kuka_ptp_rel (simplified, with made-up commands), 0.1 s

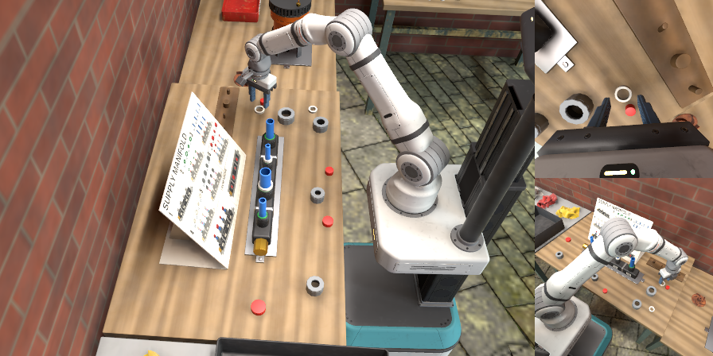R joints 40 42 88 0 51 -95, 521 -390 45, 0 0 -100, 82 -58 0, 48. Torso joints 429. Base. Camera 476 941 1276, 1 -63 -78, -100 -2 1

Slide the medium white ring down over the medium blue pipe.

PTP_REL {A1 -0.13, A2 0.77, A3 0.14, A4 0.00, A5 -0.93, A6 0.14}
